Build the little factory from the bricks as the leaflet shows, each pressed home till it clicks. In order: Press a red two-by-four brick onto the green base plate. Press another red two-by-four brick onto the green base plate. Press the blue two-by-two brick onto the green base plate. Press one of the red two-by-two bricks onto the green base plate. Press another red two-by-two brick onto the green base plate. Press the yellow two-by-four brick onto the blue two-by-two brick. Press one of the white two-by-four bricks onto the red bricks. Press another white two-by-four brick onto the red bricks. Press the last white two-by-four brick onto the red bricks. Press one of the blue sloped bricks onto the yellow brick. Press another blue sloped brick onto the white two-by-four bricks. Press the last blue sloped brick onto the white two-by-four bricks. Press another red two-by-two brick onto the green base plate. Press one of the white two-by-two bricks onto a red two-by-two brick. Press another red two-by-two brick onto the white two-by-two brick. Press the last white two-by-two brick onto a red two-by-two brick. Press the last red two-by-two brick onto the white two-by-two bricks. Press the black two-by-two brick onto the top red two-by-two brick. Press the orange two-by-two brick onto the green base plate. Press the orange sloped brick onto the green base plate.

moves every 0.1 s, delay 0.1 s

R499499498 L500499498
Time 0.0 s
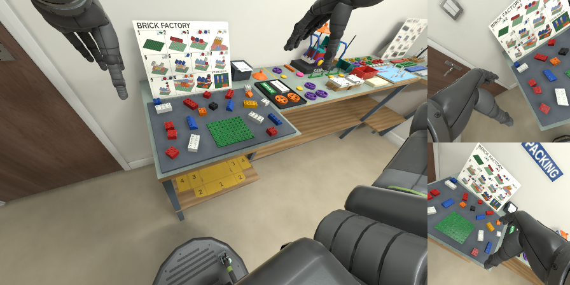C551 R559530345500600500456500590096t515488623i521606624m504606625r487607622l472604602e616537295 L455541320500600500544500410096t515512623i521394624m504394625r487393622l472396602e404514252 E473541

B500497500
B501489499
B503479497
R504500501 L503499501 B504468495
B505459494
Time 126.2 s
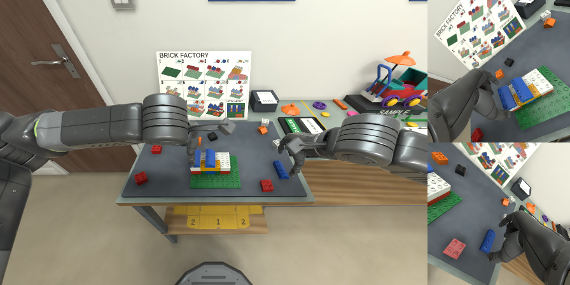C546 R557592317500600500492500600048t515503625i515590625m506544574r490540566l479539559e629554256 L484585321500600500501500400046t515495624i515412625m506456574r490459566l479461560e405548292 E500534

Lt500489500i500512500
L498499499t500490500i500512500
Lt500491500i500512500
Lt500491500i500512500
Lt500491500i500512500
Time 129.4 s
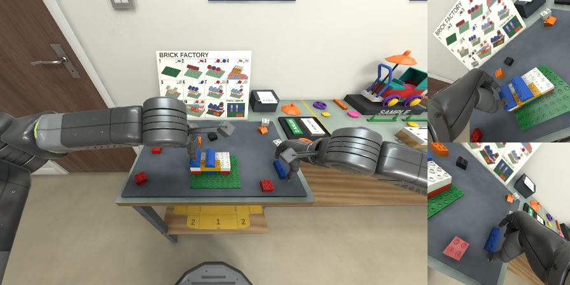C546 R557600317500600500492500600048t515503625i515590625m506544574r490540566l479539559e629556255 L484586320500600500501500400009t518469625i515435625m506456575r490460566l479461560e405548291 E500534

R500503499t500509500i500490500 L499497499t499488497i502512497m500500497r500500498l500500498
R499502499t500499500i500499500 L499495500t501483495i503516495r500500497
Rt500505500i500495500m500500499r500500499l500500499 L499490500t499503500i499499501m500500501r500500501l500500501
Rt500510500i501491500m500500497r500500497l500500497 L496486501500500501500i499494502r500500502l500500501
R499498499t501515499i501485499 L488483505500500502500t499508502
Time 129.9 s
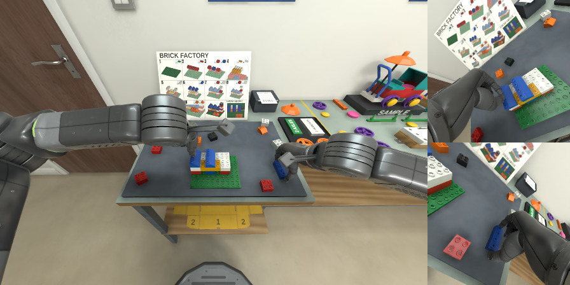C546 R557602317500600500492500600043t515506625i515585626m506544574r490540566l479539559e629557255 L484585320500600500501500400000t516458622i517446623m506456572r490460564l479461558e405548292 E500534

R494494500m500500497r500500497 L475486511500500505500
R485489501t501514499i501486499m500500497r500500497l501501498 L460492519500501507500
R468483502500501500500i501485499m500500497l501501498 L450500524500501509500t500506500i499493500
R450477503500502500500m500500497r500500497l501501498 L446508527500501510500t500512500i499488500e470504480
R437470504500503500500m500500497r500500497l500500498e453486563 L446516526501500511500t500513500i499487500e474505481
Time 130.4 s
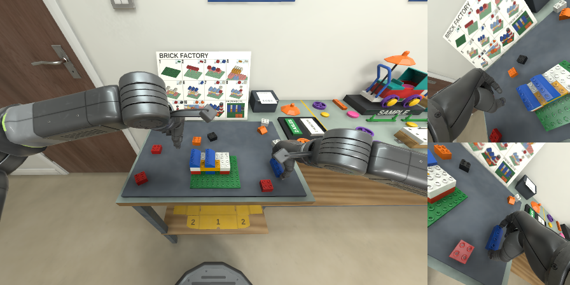C546 R551599318500600500492500600039t515509625i515583626m506544569r491540561l479540555e626557261 L470580327491600500500500400005t515467624i516439625m506456574r490460566l479461559e397546287 E500534

R432465504500503500500e442479564 L447521526501500511500e477507482
R432466504500503499500t500514499m500500497r499501497l500500498e437478557 L455521521501501509500
R433472503500503500500e434480548 L467518515500501507500
R443482502500503500500 L481512508
R459494501m500501498r500501499l500501499 L492509503
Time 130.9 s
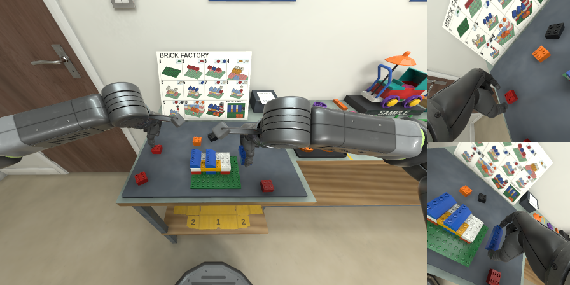C546 R521584320500600500498500600039t515509625i515582626m506544565r490541557l479541552e600548289 L447589338476597500499500400024t515480624i515426625m506456574r490460566l479461559e387548278 E500534

R477501501 L499504500
R491504500
R499503499r500501499
R501502499
hold
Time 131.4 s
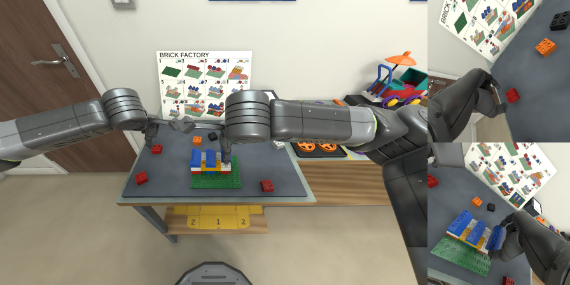C546 R509584320500600500499500600040t515509625i515582626m506545563r490542556l478542551e588547295 L445591339474597500499500400024t515480624i515426625m506456574r490460566l479461559e386550278 E500534

hold
hold
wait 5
R502499499 L502498499
hold
hold
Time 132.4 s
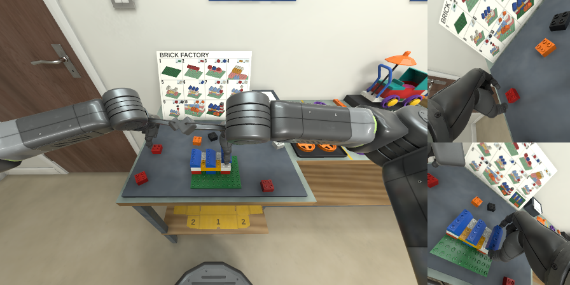C546 R509584320500600500499500600040t515509625i515582626m506545563r490542556l478542551e588547295 L445591339474597500499500400024t515480624i515426625m506456574r490460566l479461559e387550278 E500534

hold
R501503500500501500500
R501508501
R501513500
R501513500
R501511499
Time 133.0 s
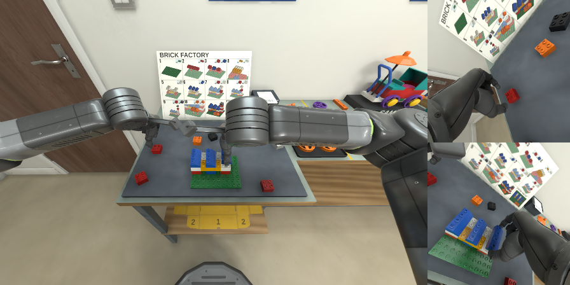C546 R509587321500600500500500600040t515509625i515582626m506545563r490542556l478542551e588549295 L445591339474597500499500400024t515480624i515426625m506456574r490460566l479461559e387550278 E500534

R501508499
hold
hold
hold
hold
hold
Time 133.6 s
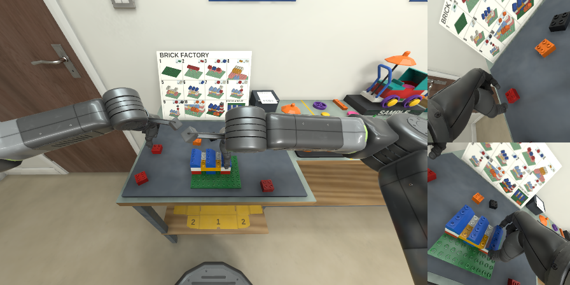C546 R509590321500600500500500600040t515509625i515582626m506545563r490542556l478542551e588551295 L445591339474597500499500400024t515480624i515426625m506456574r490460566l479461559e387550278 E500534

R500501499t501523497i503478496
R499500499t502532494i504470493
R498500499i504469493
Rt502533494
Rt502531495i502470494
R500500499t502529495i502472494
R501501499t502527495i502474495
R501503498t503530494i503471494
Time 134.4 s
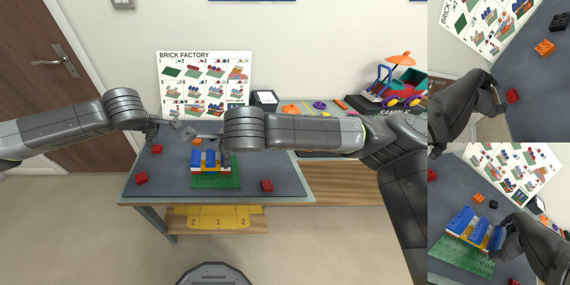C546 R509590321500600500500500600039t514509625i515582625m506545563r490542556l478542551e588551295 L445591339474597500499500400024t515480624i515426625m506456574r490460566l479461559e387550278 E500534

R501505498t503533494i503469493
R501507498i504468493
R501510498t503533494i504468493
R501512498
R501512498
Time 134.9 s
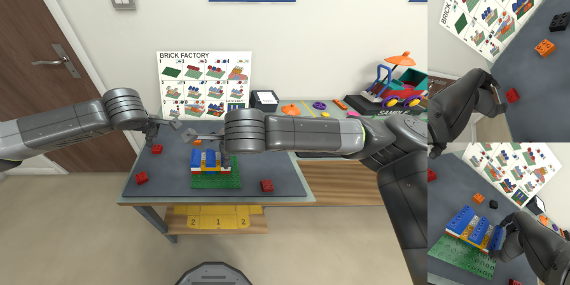C546 R509591321500600501500499600039t515510624i516582625m506545563r490542556l478542551e588552295 L445591340474597500499500400024t515480624i515426625m506456574r490460566l479461559e387550278 E500534

hold
hold
hold
R501504498
R501499499t502526497i502475496
R501498499t500509500i500491500
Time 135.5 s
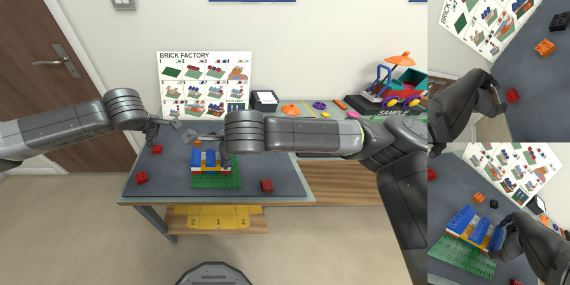C546 R509592321500600500500500600039t515510624i516582625m506545563r490542556l478542551e588552295 L445591340474597500499500400024t515480624i515426625m506456574r490460566l479461559e387550278 E500534

R501499498500499500500t500499500i500501500e502496499
Ri500502500
Rt500499500i500502500
R501499499t500498500i500501500
Rt500495500i500504500m500500502r500499501l500499501
Ri500506500m500499505r500497503l500499504
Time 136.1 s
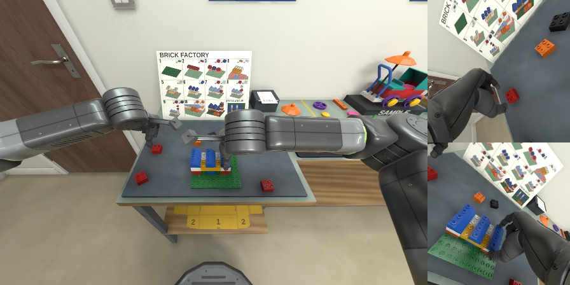C546 R509591321500600500499500600043t515507624i516585625m506545563r490542556l478542551e588551295 L445591339474597500499500400024t515480624i515426625m506456574r490460566l479461559e387549278 E500534

Ri500505500m500500506r500498506l500499503
Rt500499500i500502500m500500506l501499506
Rm500500506r500500503
R501498499t500501500m500499505r500500502
R501495499r500500502l500500502
